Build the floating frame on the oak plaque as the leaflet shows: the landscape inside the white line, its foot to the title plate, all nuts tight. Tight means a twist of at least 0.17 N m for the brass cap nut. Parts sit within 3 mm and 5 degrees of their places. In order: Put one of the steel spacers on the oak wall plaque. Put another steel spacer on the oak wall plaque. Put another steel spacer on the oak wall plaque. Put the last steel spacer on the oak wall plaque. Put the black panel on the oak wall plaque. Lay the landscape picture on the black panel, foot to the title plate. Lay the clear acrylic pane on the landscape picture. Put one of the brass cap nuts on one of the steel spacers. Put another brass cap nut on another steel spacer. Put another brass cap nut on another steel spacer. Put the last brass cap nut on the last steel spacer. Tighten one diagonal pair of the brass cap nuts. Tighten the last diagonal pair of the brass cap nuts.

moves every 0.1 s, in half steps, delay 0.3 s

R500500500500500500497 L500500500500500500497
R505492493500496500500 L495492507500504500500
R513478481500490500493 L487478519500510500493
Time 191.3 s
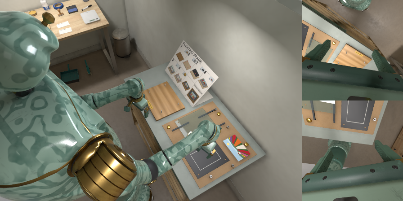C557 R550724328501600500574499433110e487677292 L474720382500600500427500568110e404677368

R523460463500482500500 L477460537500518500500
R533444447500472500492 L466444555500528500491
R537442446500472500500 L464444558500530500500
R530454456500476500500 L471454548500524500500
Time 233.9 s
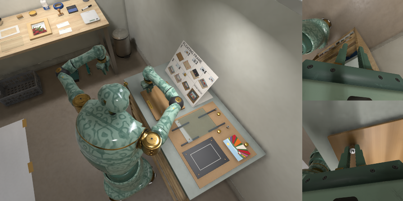C557 R488787464500600500590500544014e531741406 L405769498500600500538500593028e342732466

R500510498
R500510498
R500510498
hold
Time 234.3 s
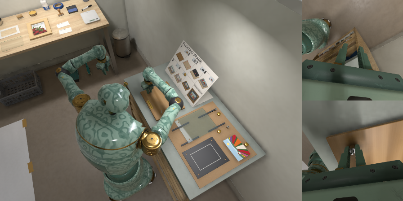C557 R488789464500600500590500544014e531742406 L405769498500600500538500593028e342732466

R500500500
hold
hold
hold
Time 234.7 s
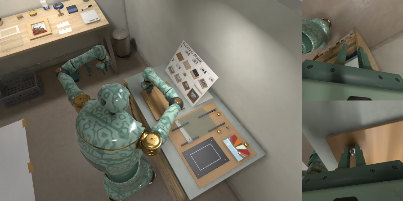C557 R488789464500600500590500544014e531743406 L405769498500600500538500593028e342732466

hold
hold
R500500498500500500520
hold
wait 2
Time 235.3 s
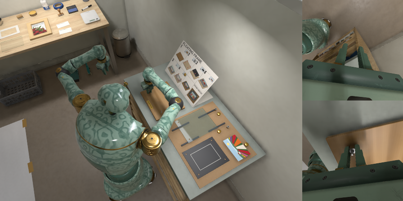C557 R488789464500600500590500544014e530743406 L405769498500600500538500593028e342732466

R500488498
R500468500
R509450494
R527440483
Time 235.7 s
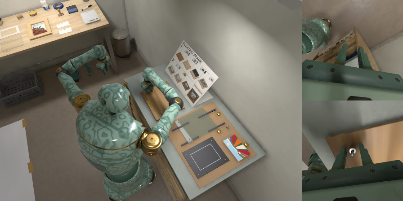C557 R488789464500600500590500544034e531742406 L405769498500600500538500593028e342732466

R557450467
R588474451
R606494439e582506429
R612500436e579512422
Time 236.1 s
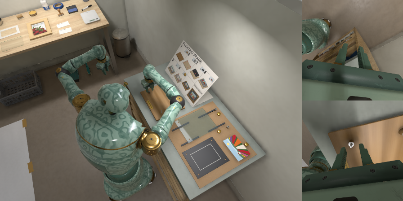C557 R492779462500600500590500544034e537735403 L405769498500600500538500593028e342732466

R612500436e572510417
R612500436
R612500436
R612500436
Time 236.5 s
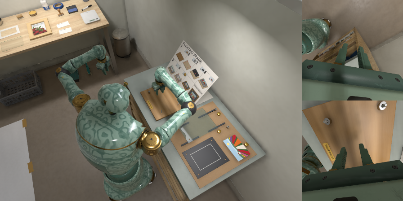C557 R514777450500600501590500544034e553736387 L405769498500600500538500593028e342732466

R612500436
R612502436e533512414
R612500436e525512418
R612500436
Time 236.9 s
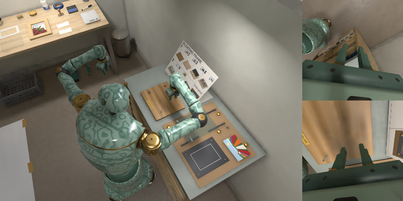C557 R537777437500600500590500544034e564737368 L405769498500600500538500593028e342732466

R612500436
R612500436
R610500436
R610500436
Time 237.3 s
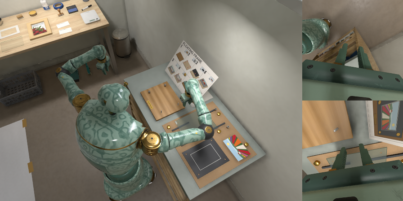C557 R561777423500600500590500544034e568739351 L405769498500600500538500593028e342732466

R610500438502500498500
R610500438
R610502438
R610508438
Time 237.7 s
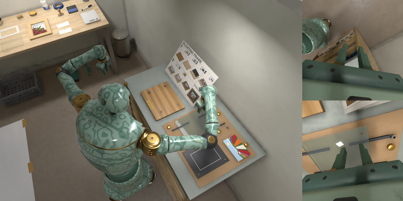C557 R584777410499600500590501544034e569739340 L405769498500600500538500593028e342732466

R607514441
R596520447
R575522457
R553518469
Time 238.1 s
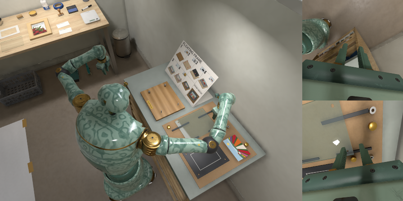C557 R608778397499600500590501544034e569739338 L405769498500600500538500593028e342732466

R532512484
R513504495
hold
hold
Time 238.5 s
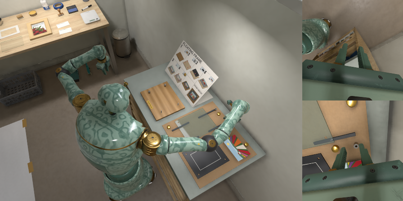C557 R621782389499600500590501544034e569740341 L405769498500600500538500593028e342732466

hold
hold
R502512498
R502528498
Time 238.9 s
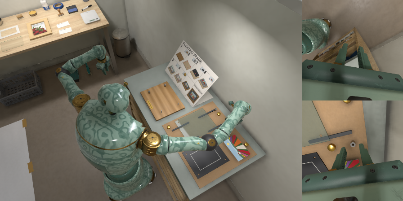C557 R623783388500600500590500544034e569740342 L405769498500600500538500593028e342732466

R502538500
R500540500
R500530498
R500520498
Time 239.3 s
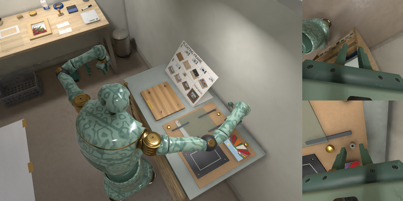C557 R624788388500600500590500544034e569742342 L405769498500600500538500593028e342732466

R500510498
hold
hold
R500498500500500500466
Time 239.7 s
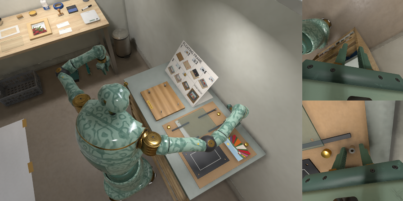C557 R624793388500600500590500544034e568744342 L405769498500600500538500593028e342732466

hold
hold
hold
hold
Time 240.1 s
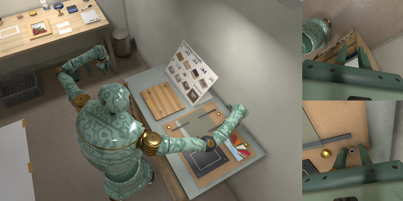C557 R624793388500600500590500544014e568744342 L405769498500600500538500593028e342732466

hold
hold
hold
R498498498
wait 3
R500480500
R498458500
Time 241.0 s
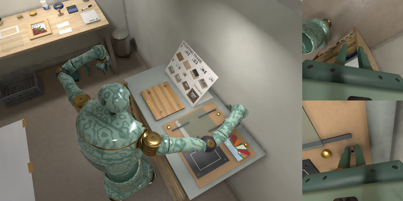C557 R623793388500600500590500544014e568744341 L405769498500600500538500593028e342732466

R485436507
R465426519
R436442537
R410468552
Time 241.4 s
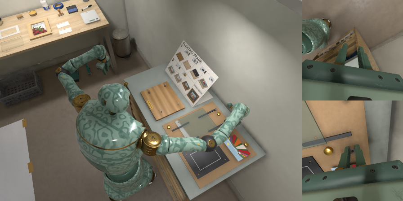C557 R623787388500600500590500544014e569743341 L405769498500600500538500593028e342732466

R397488558
R393496559
R392500561
R390500562
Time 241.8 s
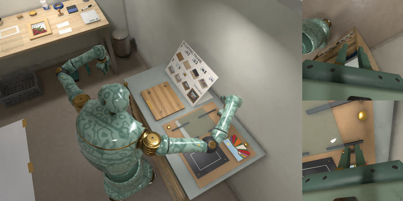C557 R606777399501600500590499544014e569739338 L405769498500600500538500593028e342732466

R390498564
R390498564
R392500561
R392500561
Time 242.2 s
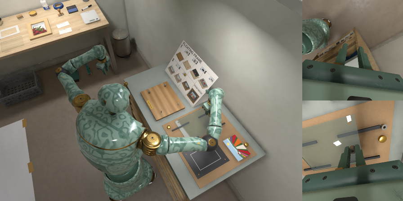C557 R584777412501600500590499544014e569739342 L405769498500600500538500593028e342732466

R392498561
R394498561
R403498555e483500568
R414498549e480502565
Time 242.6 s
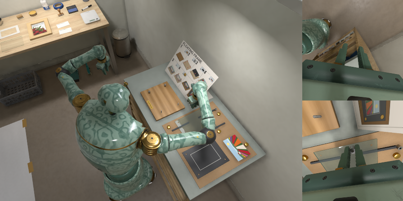C557 R561777425501600500590499544014e568738354 L405769498500600500538500593028e342732466

R436498537
R457498522
R480500510
hold
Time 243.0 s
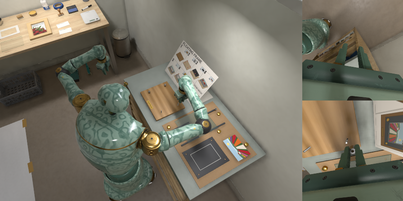C557 R544777435501600500590499544014e565738365 L405769498500600500538500593028e342732466

hold
R500498498
hold
R502504491
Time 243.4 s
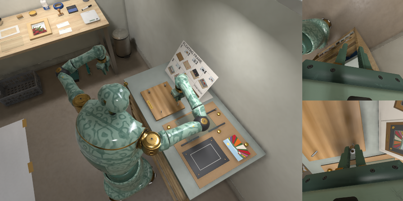C557 R541777437500600500590500544014e563738369 L405769498500600500538500593028e342732466

R505512485
R505516485
R502514489
R501508496
hold
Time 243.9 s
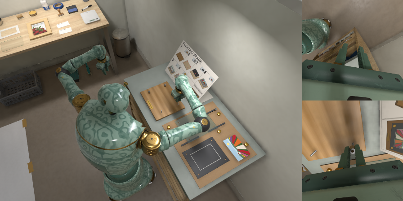C557 R541778435500600500590500544014e564739368 L405769498500600500538500593028e342732466

hold
R500500498
hold
R500502498
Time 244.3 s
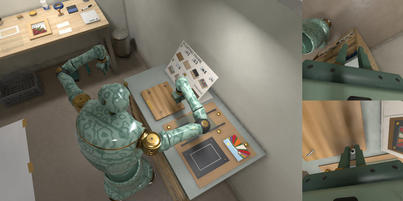C557 R542780434500600500590500544014e564740367 L405769498500600500538500593028e342732466

R500502498
R500506498
R500508500
R500508500
R500510498
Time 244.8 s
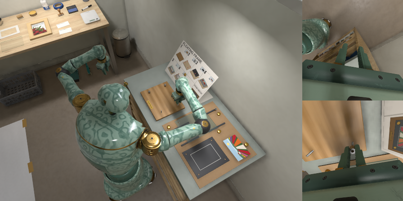C557 R542781434500600500590500544014e564740366 L405769498500600500538500593028e342732466

R500510498
R500510498
R500510498
R500510498
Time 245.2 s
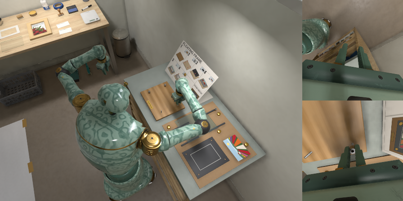C557 R542784434500600500590500544014e564742366 L405769498500600500538500593028e342732466

R500510498
R500510498
R500510498
R500510498
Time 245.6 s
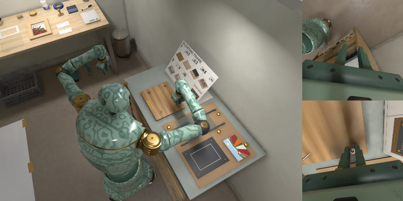C557 R542786434500600501590500544014e564743366 L405769498500600500538500593028e342732466

R500508498
R500508498
R500510498
R500510500
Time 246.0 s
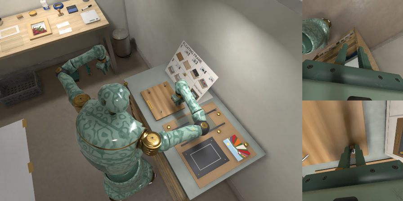C557 R542788434500600501590500544014e564745366 L405769498500600500538500593028e342732466

R500510500
R500510498
hold
R500500500
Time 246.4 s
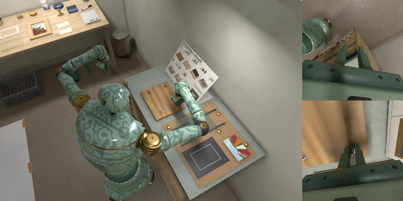C557 R542790434500600501590499544014e563746366 L405769498500600500538500593028e342732466

hold
hold
R500500498
hold
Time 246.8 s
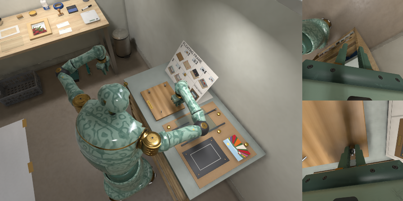C557 R542790434500600500590500544014e563746366 L405769498500600500538500593028e342732466

hold
R500500498500500500520
hold
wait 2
R500488500
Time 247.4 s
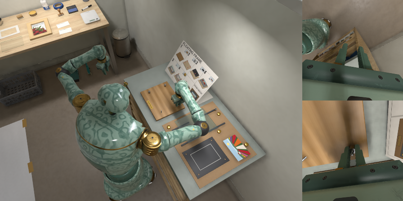C557 R542790434500600500590499544033e564746366 L405769498500600500538500593028e342732466

R500468500
R509450492500506500500
R525438483498518500500
R551448466498538500497
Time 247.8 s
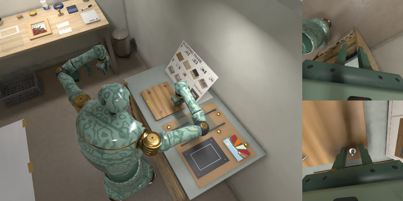C557 R542789434500600500590500544034e564745366 L405769498500600500538500593028e342732466

R580474448500558500507
R603494440500572500505
R611502442498576500500
R615504454498578498500
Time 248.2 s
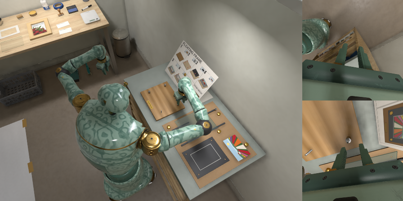C557 R549778429500600500597500526031e567736358 L405769498500600500538500593028e342732466

R619506471498580498500
R620510491500582498500
R622514509500580498500
R618516522500574498500
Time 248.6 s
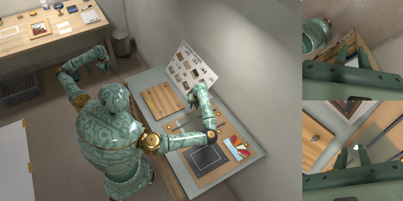C557 R573778418500600500595500470029e569734347 L405769498500600500538500593028e342732466

R607516528500566498500
R586512524499552496500
R560508517499538496500
R534504510501522496500
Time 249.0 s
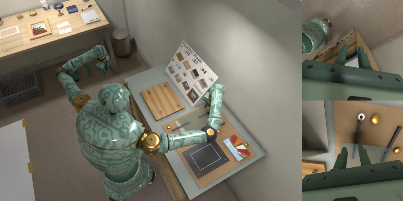C557 R598781420498600500564501423029e567734358 L405769498500600500538500593028e342732466

R513502506
hold
R498500502500500498500
hold
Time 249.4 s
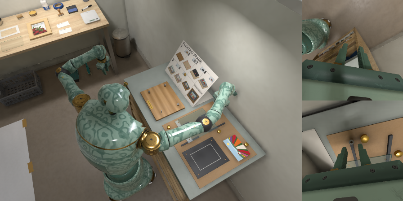C557 R609783423499600500544500410029e564733367 L405769498500600500538500593028e342732466

hold
R502512502
R503526506
R501534506
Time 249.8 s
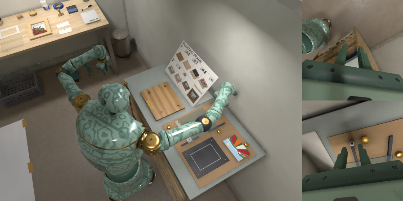C557 R609783423500600500543500410029e564734367 L405769498500600500538500593028e342732466

R501534504
R502528500
R500520498
hold
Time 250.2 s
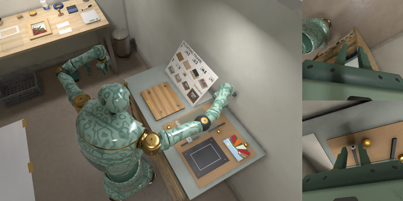C557 R610789424500600499544500410029e563736369 L405769498500600500538500593028e342732466

hold
hold
R500500500500500500471
hold
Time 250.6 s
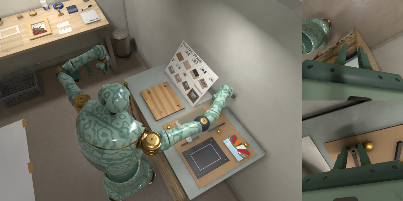C557 R610792424500600500544500410029e563738369 L405769498500600500538500593028e342732466

hold
hold
hold
hold
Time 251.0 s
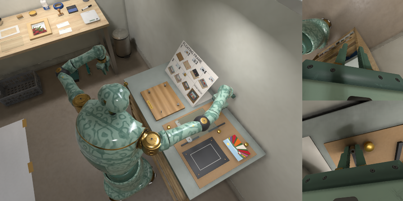C557 R610792424500600500544500410015e563738369 L405769498500600500538500593028e342732466

R500478498
R495456497500498500500
R476432492500490500500
R450426485500478502500
R421446472500464502500
R395476463500454502500
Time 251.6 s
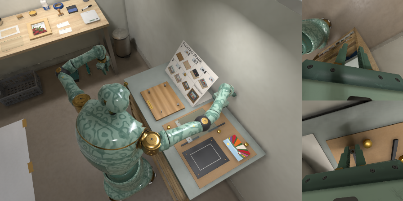C557 R609786424500600500545500411015e564736368 L405769498500600500538500593028e342732466

R380494458498446502500
R374498459497444505500
R371500465497444505500
R368500472499442504500
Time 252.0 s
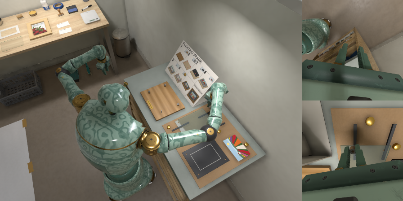C557 R592777418502600501567499426015e568733352 L405769498500600500538500593028e342732466

R368500482499440504500
R366500493499440504500
R369500505498442502500
R368500513498442502500
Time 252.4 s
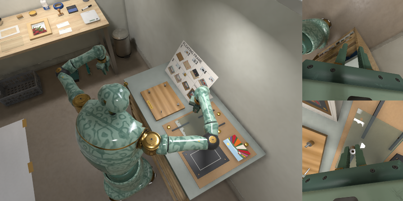C557 R562777412501600500594499465015e569734341 L405769498500600500538500593028e342732466

R370500523498442502500
R371500529501444504500
R379500529500448502500
R391502527500452502500
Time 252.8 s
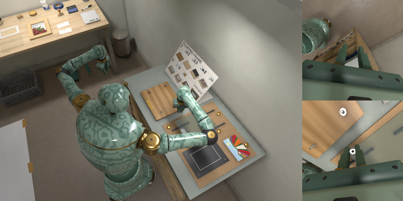C557 R538777414501600500600499501015e569734348 L405769498500600500538500593028e342732466

R416500520500462502500e473512572
R441500513500474502500
R471500506
R490500502
